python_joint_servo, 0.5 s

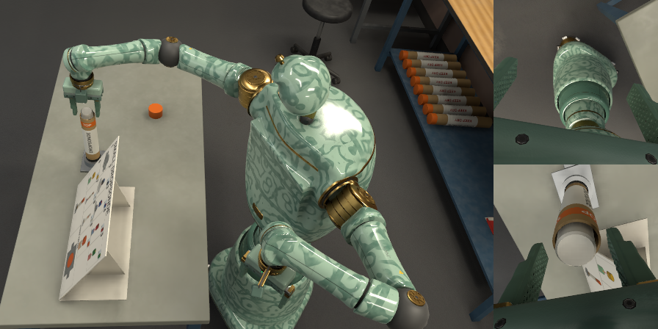R joints 87 65 -69 71 125 -122 -15, 514 -516 254, 1 1 -100, -88 48 0, 60. L joints 136 70 -110 133 -108 114 -135, 344 287 327, 0 0 -100, 36 -93 0, 110. Torso joints 319. Base. Camera 785 649 1409, -42 -50 -76, -85 50 15
right.servo_j([1.527, 1.134, -1.208, 1.239, 2.179, -2.131, -0.259])
right.gripper.move(0.060)
left.servo_j([2.367, 1.216, -1.928, 2.317, -1.884, 1.982, -2.354])
left.gripper.move(0.110)
torso.move(0.319)
base.move(0.000, 0.000, 0.000)

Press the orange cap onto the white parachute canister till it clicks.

right.servo_j([1.563, 1.244, -1.189, 1.256, 2.253, -2.221, -0.293])
right.gripper.move(0.080)
left.servo_j([2.366, 1.213, -1.927, 2.317, -1.883, 1.982, -2.350])
